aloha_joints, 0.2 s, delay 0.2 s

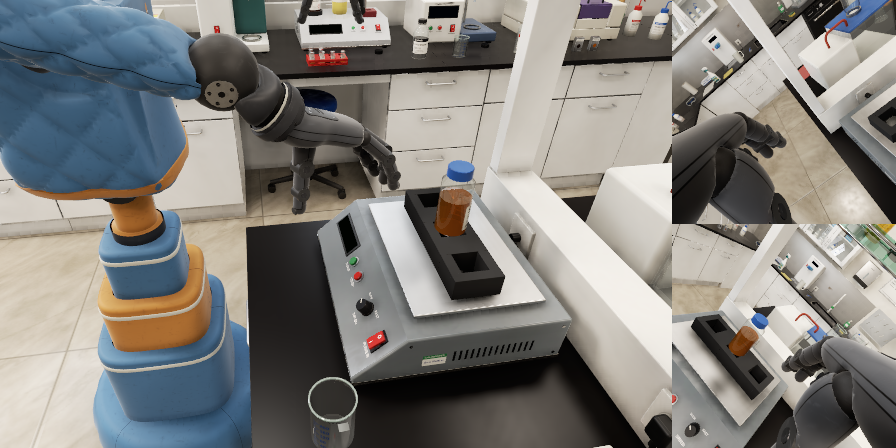R joints 25 114 -38 110 -57 25 156, 424 -510 1179, 18 2 -98, 94 28 17, 96, tips 17 -13 122, 29 106 123, 6 107 125, -18 107 121. L joints 104 14 -79 98 66 -98 81, 492 -9 1277, 0 0 -100, -100 0 0, 96, tips 17 13 122, 29 -106 123, 6 -107 125, -18 -107 121. Torso joints 486. Camera 328 -1026 1505, 14 79 -59, 99 -17 1
[1.809, 0.237, -1.371, 1.715, 1.160, -1.712, 1.406, 1.00, 0.017, 0.013, 0.122, 0.029, -0.106, 0.123, 0.006, -0.107, 0.125, -0.018, -0.107, 0.121, 0.434, 1.986, -0.670, 1.924, -0.989, 0.435, 2.718, 1.00, 0.017, -0.013, 0.122, 0.029, 0.106, 0.123, 0.006, 0.107, 0.125, -0.018, 0.107, 0.121, 0.486]

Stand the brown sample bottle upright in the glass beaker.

[1.810, 0.237, -1.370, 1.715, 1.161, -1.713, 1.405, 1.00, 0.017, 0.013, 0.122, 0.029, -0.106, 0.123, 0.006, -0.107, 0.125, -0.018, -0.107, 0.121, 0.565, 1.705, -0.602, 1.736, -1.230, 0.615, 2.702, 1.00, 0.017, -0.013, 0.122, 0.029, 0.106, 0.124, 0.006, 0.107, 0.125, -0.018, 0.107, 0.121, 0.485]
